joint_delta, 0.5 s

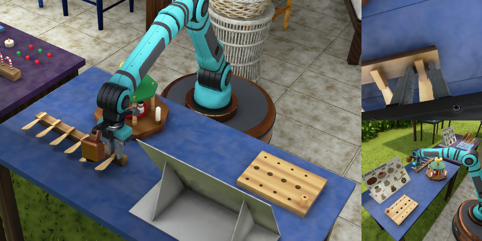R joints -7 29 75 0 76 8, 929 105 44, 0 0 -100, 2 100 0, 24. Camera 1942 958 1230, -67 -40 -62, -54 84 5

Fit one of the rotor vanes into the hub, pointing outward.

R500497490500514500476
